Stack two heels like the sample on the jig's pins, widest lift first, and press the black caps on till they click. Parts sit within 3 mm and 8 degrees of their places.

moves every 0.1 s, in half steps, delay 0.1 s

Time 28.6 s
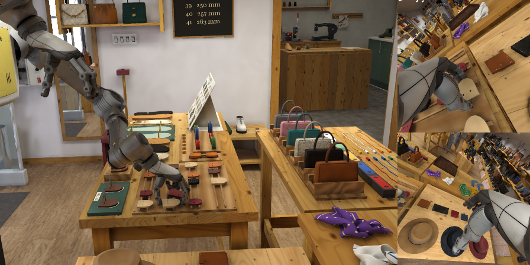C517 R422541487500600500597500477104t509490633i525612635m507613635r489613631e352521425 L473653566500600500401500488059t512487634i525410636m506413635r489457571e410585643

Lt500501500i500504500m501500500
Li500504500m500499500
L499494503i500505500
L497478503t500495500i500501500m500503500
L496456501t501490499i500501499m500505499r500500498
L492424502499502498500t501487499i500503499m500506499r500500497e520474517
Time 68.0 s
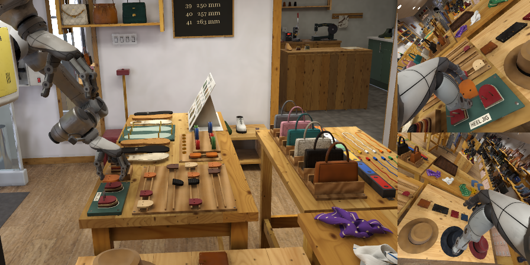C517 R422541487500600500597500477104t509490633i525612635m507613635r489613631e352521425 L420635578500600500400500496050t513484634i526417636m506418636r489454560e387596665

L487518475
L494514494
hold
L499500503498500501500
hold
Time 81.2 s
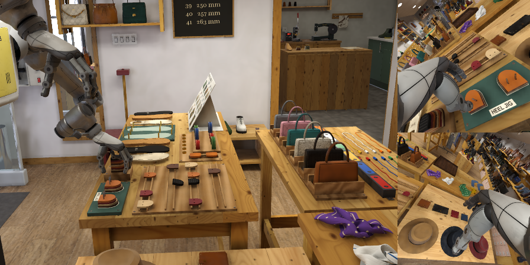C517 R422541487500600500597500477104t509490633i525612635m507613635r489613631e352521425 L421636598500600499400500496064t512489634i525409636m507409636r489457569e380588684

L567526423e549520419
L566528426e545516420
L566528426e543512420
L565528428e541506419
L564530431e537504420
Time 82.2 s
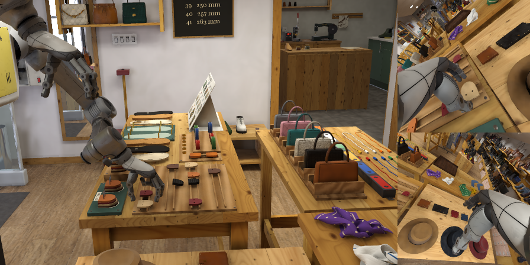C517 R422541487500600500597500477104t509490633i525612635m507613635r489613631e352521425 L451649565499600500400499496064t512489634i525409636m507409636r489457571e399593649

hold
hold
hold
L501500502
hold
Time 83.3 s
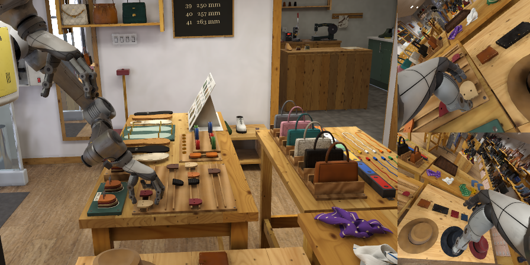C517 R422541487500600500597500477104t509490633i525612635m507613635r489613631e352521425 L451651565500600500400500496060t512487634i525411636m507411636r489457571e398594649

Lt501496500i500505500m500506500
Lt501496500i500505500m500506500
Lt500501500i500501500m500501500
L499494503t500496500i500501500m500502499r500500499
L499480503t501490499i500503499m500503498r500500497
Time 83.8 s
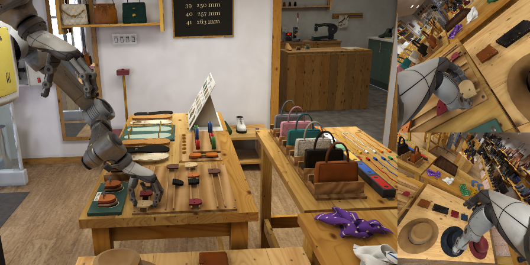C517 R422541487500600500597500477104t509490633i525612635m507613635r489613631e352521425 L451653565500600500400500495050t513484634i525418636m507418636r489457571e397595649

L499462503t501488498i500504499m500504498
L498436501t501489499i500505500m500506499r500500497e521484506
L491418503t500490499i499506500r500500497e525480506
L466424507t500490499i499506499r500500497e510488511
L439446514t501490499r500499497e490502516
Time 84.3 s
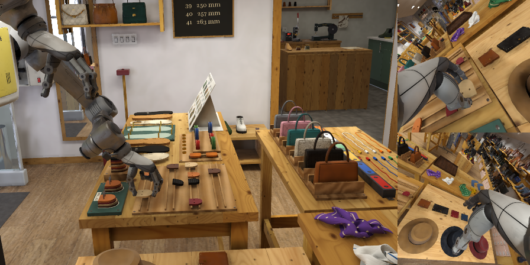C517 R422541487500600500597500477104t509490633i525612635m507613635r489613631e352521425 L450642565500600500400500495048t513482634i526418636m507418635r489457567e400592650

L417472517t501489499r500499497e475514519
L405492519500502500500t501489499r500499497e465522520
L403502519t501489499r500499497e459524518
L406508520t501489499e457524516
L420514518t501489499r500499498e460520513
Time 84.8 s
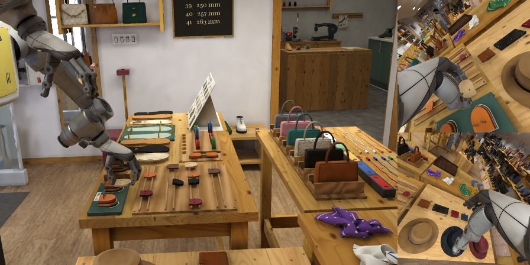C517 R422541487500600500597500477104t509490633i525612635m507613635r489613631e352521425 L430634569501600499400501496048t513482634i526418635m507418635r489455562e393595656

L437520514t501489499r500498499e468516511
L463520508t501489499
L482516504t501489499
L494510502501500502500t501489498
L497504503
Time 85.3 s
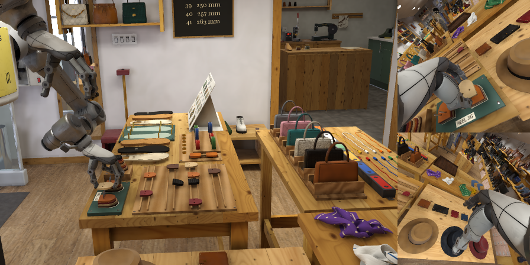C517 R422541487500600500597500477104t509490633i525612635m507613635r489613631e352521425 L417639571501600500400501496048t513482634i526418635m507418635r489453560e386599658

hold
Lt501489499
Lt501489499
Lt501489499
L499500503t501489499m500505499
L501504502500496500500t501489499
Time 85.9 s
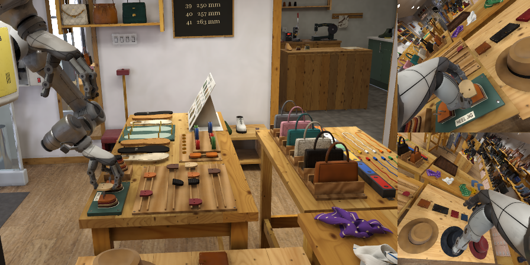C517 R422541487500600500597500477104t509490633i525612635m507613635r489613631e352521425 L417639571500600500400500496048t513482634i526418635m507418635r489453560e385599658

L500510500t501489499
L498514501t501489499
L498524501t501489499
L499536503t501489499
L499534503t501489498
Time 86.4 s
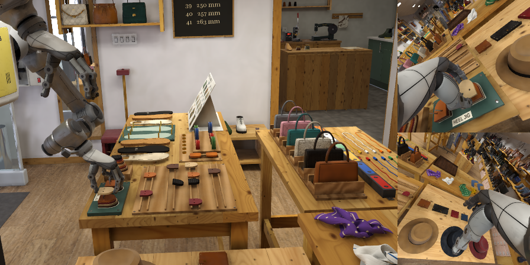C517 R422541487500600500597500477104t509490633i525612635m507613635r489613631e352521425 L417644571500600500400500495048t513482634i526418635m507418635r489453560e384600658

L499518503t501489498
Lt501489499
Lt501489499
Lt501489499
Lt500495499i500502500m500503499
L498500501t500500499i500501500m500501500
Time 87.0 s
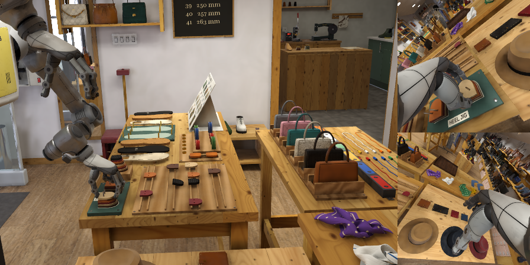C517 R422541487500600500597500477104t509490633i525612635m507613635r489613631e352521425 L417647571500600500400500495048t513482634i526418635m507418635r489453560e383601658

Lt500501500i500499500m500499500
L499502503
Lt500500501i500499500m500498500
Lt500501500i500498500
L496488501t499504500i500494500m500495500e510496499
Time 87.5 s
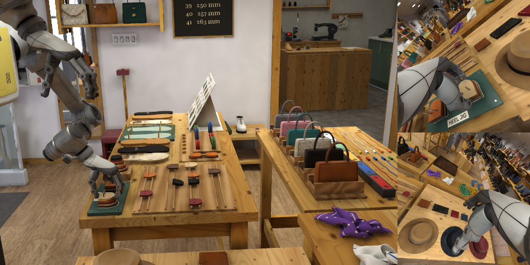C517 R422541487500600500597500477104t509490633i525612635m507613635r489613631e352521425 L417648571500600500400500495051t513484634i526417635m507417636r489453560e383601658

L496468501m500494500r500502505e514494498
L504444507m500496500r500501505e519490500
L514424516r500501506e524482509
L531434536r500501505e526472529
L552470563r500502505e521462556
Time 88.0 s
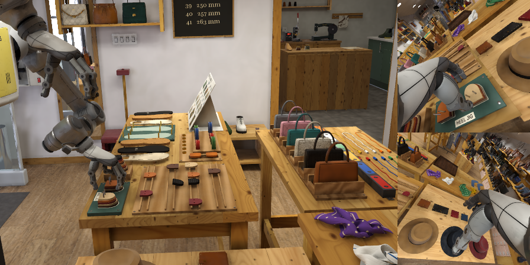C517 R422541487500600500597500477104t509490633i525612635m507613635r489613631e352521425 L418638572500600500400500495061t512488634i526411635m507411636r489454566e386599659

L566502579500502500500t500499500e512456576
L570512586r500501502e509452579
L570512584e505452574
L571512582e503450566
L571512582e503450560
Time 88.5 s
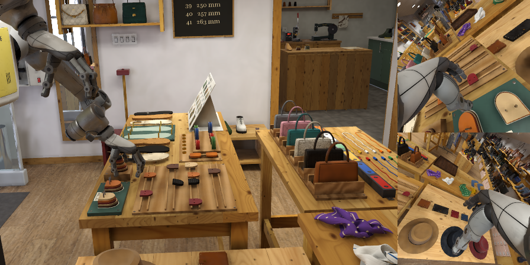C517 R422541487500600500597500477104t509490633i525612635m507613635r489613631e352521425 L434636591500600500400499496061t512488634i526411635m507411636r489457571e389588677

L571512582499502498500e502450556
L569514582e501454548
L569512582e501456542
L569512582e503458535
L571510582
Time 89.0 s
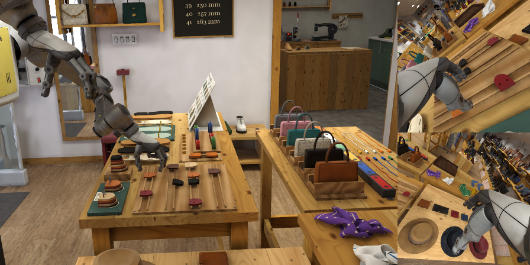C517 R422541487500600500597500477104t509490633i525612635m507613635r489613631e352521425 L453640612500600500400500497061t512488634i526411635m507411636r489457571e389575691

L571510582
L571512580501502497500
L569512581
L569512582e515472508
L569512581500500500500
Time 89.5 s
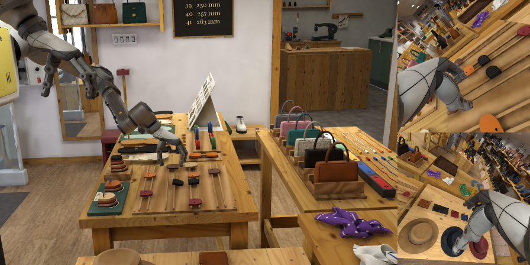C517 R422541487500600500597500477104t509490633i525612635m507613635r489613631e352521425 L472644633500600500400500498060t512488634i526411635m507411636r489457571e390567697

L571514580
L560516569
L545516553499502498500
L525514532
L510506511
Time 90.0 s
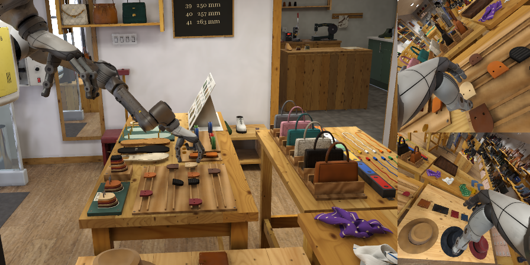C517 R422541487500600500597500477104t509490633i525612635m507613635r489613631e352521425 L488648652499600500400499499060t512488634i526411635m507411636r489457571e394562697

hold
hold
hold
hold
hold
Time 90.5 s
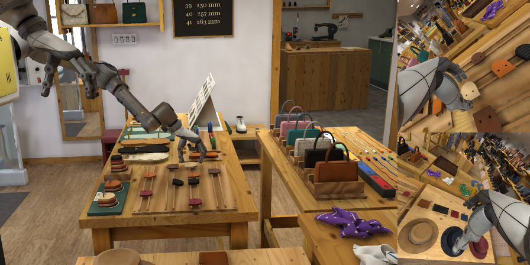C517 R422541487500600500597500477104t509490633i525612635m507613635r489613631e352521425 L490649654500600500400500499060t512488634i526411635m507411636r489457571e394563696

L497496499
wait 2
L497498499
hold
L497500499t500499500i500502500m500502500
L496514499500496500500t501496500i500505500m500505500
L496526499500494500500i500505500m500505500
L496520499t501496500i500505500m500505500
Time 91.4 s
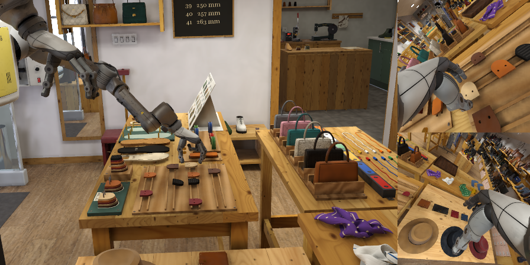C517 R422541487500600500597500477104t509490633i525612635m507613635r489613631e352521425 L490650654500600500400500498057t513486634i526413635m507413636r489457571e394564696

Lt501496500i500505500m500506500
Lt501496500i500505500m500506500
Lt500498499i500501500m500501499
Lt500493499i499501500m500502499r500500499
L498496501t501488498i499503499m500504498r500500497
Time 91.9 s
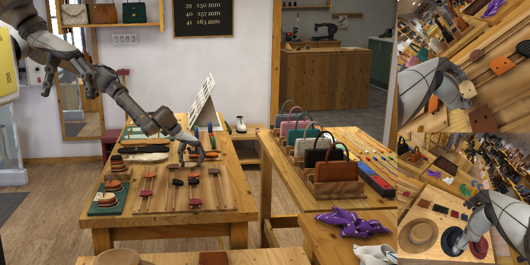C517 R422541487500600500597500477104t509490633i525612635m507613635r489613631e352521425 L490653654500600500400500496049t513484634i526419636m507419636r489457571e394566694

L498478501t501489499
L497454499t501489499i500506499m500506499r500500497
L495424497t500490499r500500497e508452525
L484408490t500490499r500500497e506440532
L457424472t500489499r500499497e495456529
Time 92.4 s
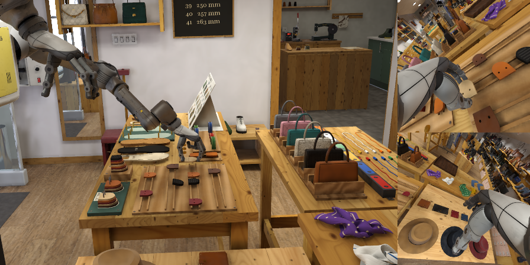C517 R422541487500600500597500477104t509490633i525612635m507613635r489613631e352521425 L489645653500600500400500496048t513482634i526419635m507418635r489457567e394561698

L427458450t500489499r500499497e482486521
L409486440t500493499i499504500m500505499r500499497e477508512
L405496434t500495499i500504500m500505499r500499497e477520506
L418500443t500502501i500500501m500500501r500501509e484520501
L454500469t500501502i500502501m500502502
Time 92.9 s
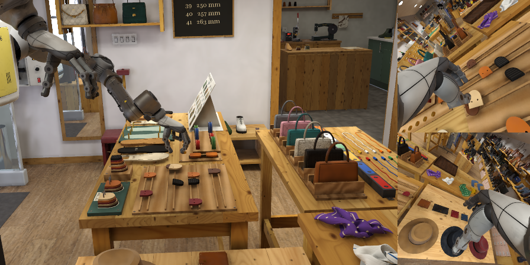C517 R422541487500600500597500477104t509490633i525612635m507613635r489613631e352521425 L472634642501600500400501496028t515470633i525426635m507427634r489455562e389557704

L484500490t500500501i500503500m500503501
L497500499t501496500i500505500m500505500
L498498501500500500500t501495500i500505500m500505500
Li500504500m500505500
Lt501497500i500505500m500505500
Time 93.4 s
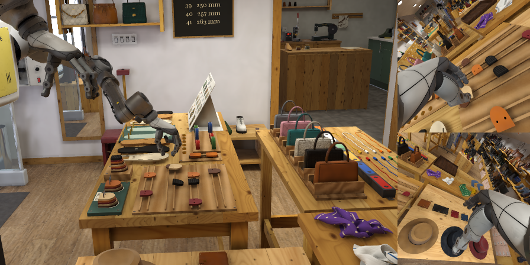C517 R422541487500600500597500477104t509490633i525612635m507613635r489613631e352521425 L467634638500600500400500496021t515469634i525431635m507431635r489457572e387558704

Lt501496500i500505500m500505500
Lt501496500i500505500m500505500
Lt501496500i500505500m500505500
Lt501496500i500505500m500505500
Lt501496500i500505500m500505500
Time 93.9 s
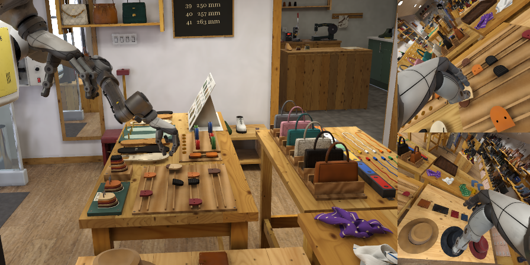C517 R422541487500600500597500477104t509490633i525612635m507613635r489613631e352521425 L467634638500600500400500496008t516463634i525438636m507440636r489457572e387558704

Lt501496500i500506500m500504500
L498500501t500502500i500496500m500494500
L501506504t499507500i500488501m500489500
L504512505500498500500t498510500i500489499m500487500
L506512506t498511500i500489499m500489500
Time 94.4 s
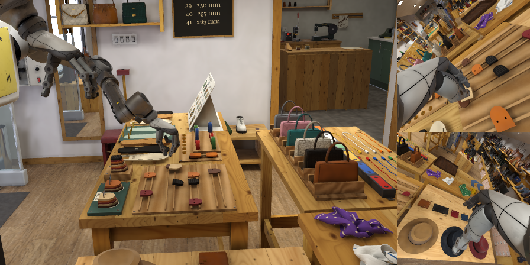C517 R422541487500600500597500477104t509490633i525612635m507613635r489613631e352521425 L467635638500600500400500496008t517462634i525438636m507438635r489457572e387558704

L507514508500498500500t498511500i500489499m500489500
L510522511500496500500t498510500i500488500m500489500
L513528515t498510500i500489500m500489500
L516530516500496500500t498511500i500489500m500490500
L516530516499496498500t498511500i500489500m500490500
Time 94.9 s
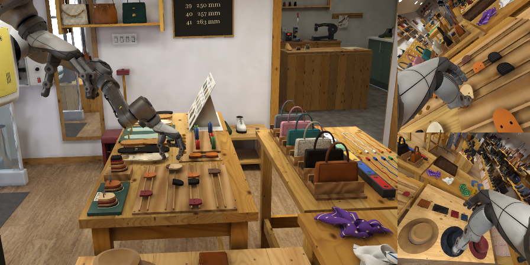C517 R422541487500600500597500477104t509490633i525612635m507613635r489613631e352521425 L470640641500600500400500493043t514478634i525420635m507419636r489457572e387561702

L511524513499496498500m500493500
L507516508
L506514506502498499500
L504512507
L501506504500498500500
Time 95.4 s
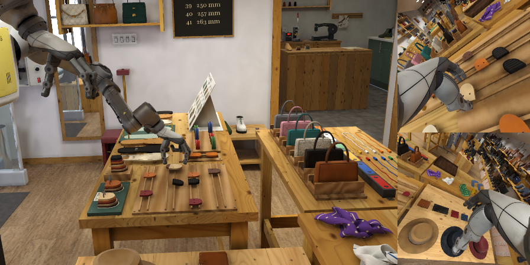C517 R422541487500600500597500477104t509490633i525612635m507613635r489613631e352521425 L473647644500600500400500491064t512489634i525409635m507409636r489457572e387565700

hold
hold
hold
hold
L497512499500496500500t501496500i500503500m500503500
L497526499500494500500t501494500i500506500m500505500
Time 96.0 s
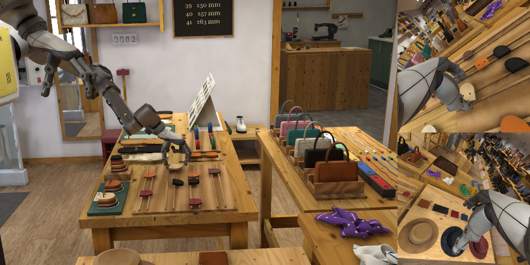C517 R422541487500600500597500477104t509490633i525612635m507613635r489613631e352521425 L474648644500600500401500490064t512489634i525409635m507409636r489457572e387566700

L497522499500494500500m500505500
Lt501496500i500505500m500505500
Lt501496500i500505500m500505500
Lt500501500m500500499
Li500505500
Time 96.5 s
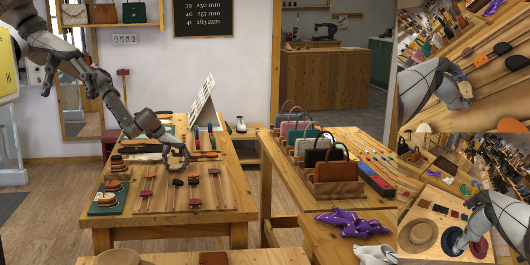C517 R422541487500600500597500477104t509490633i525612635m507613635r489613631e352521425 L474652644500600500401500486051t513484634i525418635m507415636r489457572e387569698

L498494501
L498476501i500504500e508484506
L496454499t500496499i500501500m500501500r500500499e511470513
L487426492500498500500t501491499i500501500m500503500r500500497e509460520
L475410481500496500500t501488499i500504500m500505500e507458521
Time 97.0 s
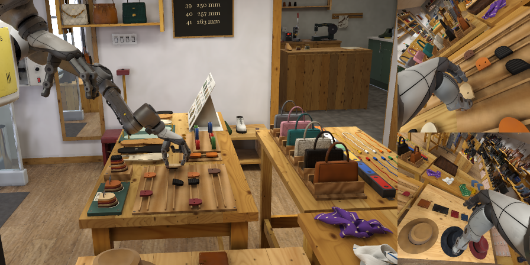C517 R422541487500600500597500477104t509490633i525612635m507613635r489613631e352521425 L473646644500600500401500486049t513483634i526422635m507415635r489457571e388566699

L447432461500494500500t500490499i500505499m500505499r500500497e499482511
L419470440500492500500t500501501i500502500m500501501r500500502e492516496
L408494431t500501501i500503500m500502501
L438498453501496502500t500498501i500503501m500503501
L475500481i500504500m500505500
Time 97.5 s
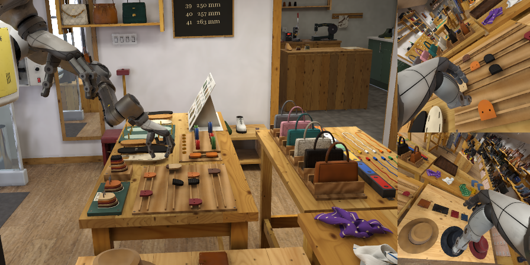C517 R422541487500600500597500477104t509490633i525612635m507613635r489613631e352521425 L457634631501600500402501481036t514476634i526427635m507420635r489457571e386564702

Lt501495500i500505500m500505500
Lt501495500i500505500m500505500
Lt501495500i500505500m500505500
Lt501496500i500505500m500505500
Lt501496500i500505500m500505500
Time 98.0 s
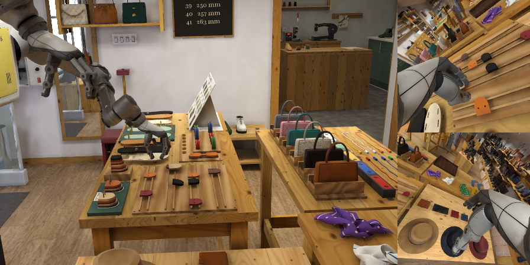C517 R422541487500600500597500477104t509490633i525612635m507613635r489613631e352521425 L456635631500600500402500481020t516468634i526434635m507428635r489457571e386566701

Lt501496500i500505500m500505500
Lt501496500i500506500m500505500
Lt501496500i500506500m500505500
Lt501496500i500505500m500505500
Lt501496500m500505500
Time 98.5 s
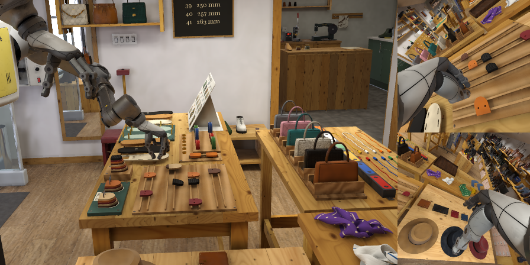C517 R422541487500600500597500477104t509490633i525612635m507613635r489613631e352521425 L456635631500600500402500481007t516462634i526442636m507436636r489457571e386566701

Lt501496500m500505500
L500500506500502500500t500503500i500489501m500498500
L504506518500506500500t499507500i500489500m500492500
L509514535500512500500t498511500i500489499m500489500
L516522554499518498500t498511500i500489499m500489500
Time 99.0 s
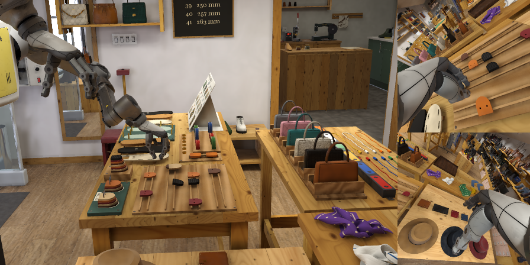C517 R422541487500600500597500477104t509490633i525612635m507613635r489613631e352521425 L457636633499600500401500484012t516463634i526435636m507435636r489457571e385565702

L517524560499520498500t498511500i500488500m500489500
L514520550499516498500t498511500i500488500m500489500
L509512533500510500500t498511500i500489500m500490500
L503504516t498511500i500490500m500490500
Lt499508500i500492500m500492500
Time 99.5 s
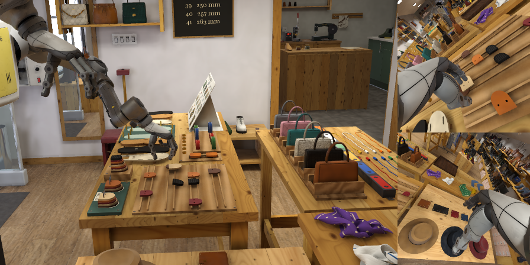C517 R422541488500600500597500477104t509490633i525612635m507613635r489613631e352521425 L461641644500600500400500497048t513481634i526417635m507417636r489457571e381559707

L497498499
hold
hold
L509504501500494500500t500501500i500499500m500499500
L521512501500486500500
